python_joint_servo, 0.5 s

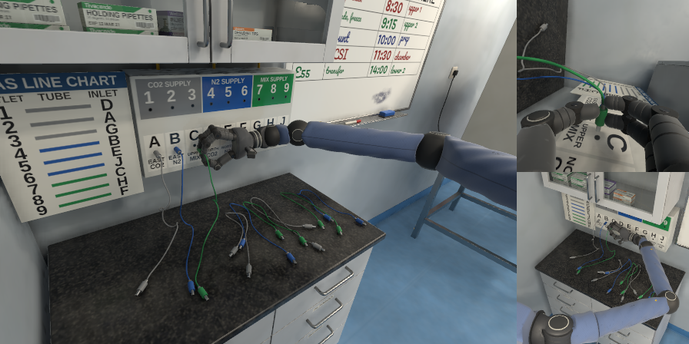R joints 75 57 -77 84 -12 40 68, 984 -255 299, 39 92 -7, -9 12 99, 5, tips 0 -16 158, 15 11 160, -15 13 161. Torso joints 682. Base. Camera 412 258 644, 50 -73 -47, -80 -59 7
arm.servo_j([1.302, 0.994, -1.337, 1.462, -0.216, 0.692, 1.182])
arm.gripper.move(0.005)
arm.move_thumb(0.000, -0.016, 0.158)
arm.move_index(0.015, 0.011, 0.160)
arm.move_middle(-0.015, 0.013, 0.161)
torso.move(0.682)
base.move(0.000, 0.000, 0.000)

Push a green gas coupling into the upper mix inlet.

arm.servo_j([1.311, 0.981, -1.342, 1.426, -0.223, 0.721, 1.165])
arm.gripper.move(0.000)
arm.move_thumb(0.000, -0.002, 0.150)
arm.move_index(0.015, 0.000, 0.154)
arm.move_middle(-0.015, 0.001, 0.154)
